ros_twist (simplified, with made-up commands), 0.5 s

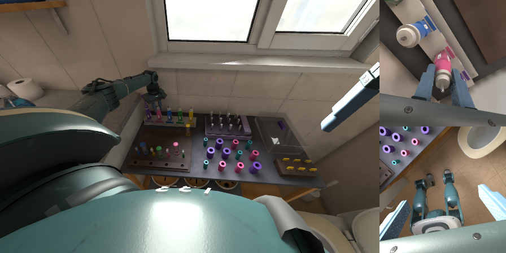R 328 -129 468, 0 0 -100, 0 -100 0, 110. L 523 544 99, 0 1 -100, -94 34 0, 25. Base. Head 32 47. Camera 97 42 605, 58 36 -73, 53 -85 0

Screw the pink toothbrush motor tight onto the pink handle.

right_twist: {linear: {x: 0.000, y: 0.000, z: 0.000}, angular: {x: 0.00, y: 0.00, z: 0.00}}
right_gripper: {position: 0.110}
left_twist: {linear: {x: -0.001, y: 0.000, z: -0.002}, angular: {x: 0.00, y: 0.00, z: 0.24}}
left_gripper: {position: 0.040}
cmd_vel: {linear: {x: 0.000, y: 0.000}, angular: {z: 0.000}}
head: {pan: 0.00, tilt: 0.00}
